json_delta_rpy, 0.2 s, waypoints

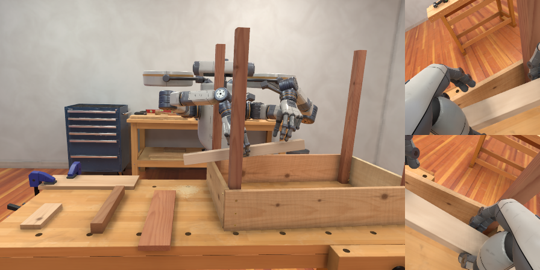R 542 18 223, -5 27 -96, 100 3 -4, 31, tips 16 25 124, 23 71 125, 7 71 125, -10 43 56, -22 41 51. L 536 150 282, 8 -24 -97, -100 -1 -8, 79, tips 15 1 125, 23 -93 125, 6 -94 125, -10 -40 66, -21 -39 60. Camera 1483 -189 468, -98 6 -20, 5 100 3

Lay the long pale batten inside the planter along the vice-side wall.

{"right": {"position": {"x": 0.0, "y": 0.0, "z": 0.7}, "grip": 0.16, "thumb": {"thumb_x": 3.1, "thumb_y": 32.1, "thumb_z": -12.1}, "index": {"index_x": -1.6, "index_y": -16.2, "index_z": -4.9}, "middle": {"middle_x": -0.9, "middle_y": -16.7, "middle_z": -6.7}, "ring": {"ring_x": -0.1, "ring_y": 0.3, "ring_z": -0.2}, "little": {"little_x": 0.7, "little_y": -0.8, "little_z": 0.7}}, "left": {"position": {"x": 1.3, "y": -9.0, "z": -27.9}, "rotation": {"roll": 0.2, "pitch": -1.2, "yaw": 0.1}, "grip": 0.64, "thumb": {"thumb_x": -0.1, "thumb_y": -9.4, "thumb_z": -0.6}, "index": {"index_x": 0.0, "index_y": 8.5, "index_z": -0.1}, "middle": {"middle_x": 0.0, "middle_y": 11.1, "middle_z": 0.0}, "ring": {"ring_x": 0.0, "ring_y": 0.0, "ring_z": 0.1}, "little": {"little_x": 0.2, "little_y": 0.0, "little_z": 0.1}}}
